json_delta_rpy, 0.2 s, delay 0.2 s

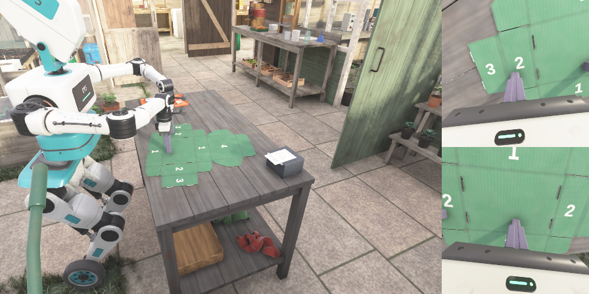R 462 -23 15, 1 0 -100, -3 -100 0, 0. L 469 173 15, 0 -1 -100, -4 -100 1, 0. Base. Camera 581 -1070 689, 11 84 -54, 99 -13 1

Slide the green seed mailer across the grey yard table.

{"right": {"position": {"x": -11.5, "y": -33.2, "z": 11.2}, "rotation": {"roll": 0.8, "pitch": -0.1, "yaw": 0.7}, "grip": 0.23}, "left": {"position": {"x": -14.3, "y": -0.8, "z": 12.4}, "rotation": {"roll": -0.4, "pitch": -0.1, "yaw": 0.8}, "grip": 0.23}, "base": {"forward": 0.3, "left": 0.2, "turn_left": 0.0}}
